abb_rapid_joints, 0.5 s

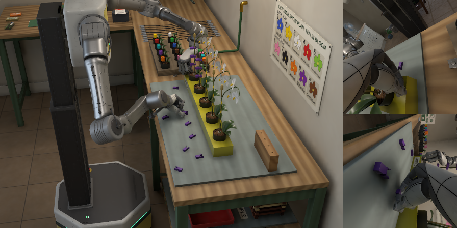R joints 0 49 -53 125 2 -31 -28, 453 -159 19, 71 -2 -70, 4 100 1, 0, tips 18 43 122, 18 67 124, 7 47 79, -11 43 71. L joints 52 48 -62 99 105 -78 -101, 527 148 64, 11 -17 -98, 87 50 1, 0, tips 19 -46 120, 20 -55 121, 7 -49 67, -11 -47 60. Torso joints 812. Base. Camera 133 -1901 1163, 12 83 -54, 99 -16 -2
T_ROB_R: MoveAbsJ [-0.3,48.9,-52.6,125.5,1.9,-31.1,-28.0], vmax, fine, tool0;
T_ROB_R: g_MoveTo 0.0;
T_ROB_R: Set_thumb [18.4,42.6,122.1];
T_ROB_R: Set_index [18.1,67.0,124.2];
T_ROB_R: Set_middle [6.6,46.6,79.5];
T_ROB_R: Set_ring [-10.7,43.5,70.7];
T_ROB_L: MoveAbsJ [51.5,47.6,-61.9,99.4,105.4,-78.1,-101.3], vmax, fine, tool0;
T_ROB_L: g_MoveTo 0.0;
T_ROB_L: Set_thumb [19.1,-46.1,120.4];
T_ROB_L: Set_index [20.2,-55.0,121.1];
T_ROB_L: Set_middle [7.3,-48.8,67.5];
T_ROB_L: Set_ring [-10.8,-47.1,60.0];
Set_torso [812.0];
Set_base [0.0,0.0,0.0];

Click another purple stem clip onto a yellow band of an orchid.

T_ROB_R: MoveAbsJ [0.6,50.0,-52.6,127.7,2.7,-33.1,-27.3], vmax, fine, tool0;
T_ROB_R: g_MoveTo 0.3;
T_ROB_R: Set_thumb [21.4,69.6,107.7];
T_ROB_R: Set_index [24.1,39.0,107.2];
T_ROB_R: Set_middle [6.7,46.7,73.4];
T_ROB_R: Set_ring [-10.6,43.5,65.3];
T_ROB_L: MoveAbsJ [51.0,47.2,-62.1,98.6,105.0,-77.8,-102.1], vmax, fine, tool0;
T_ROB_L: Set_thumb [22.1,-73.1,107.5];
T_ROB_L: Set_index [25.1,-32.0,106.0];
T_ROB_L: Set_middle [7.3,-48.0,68.1];
T_ROB_L: Set_ring [-10.8,-47.2,60.0];
Set_torso [811.1];
Set_base [0.1,0.1,0.0];
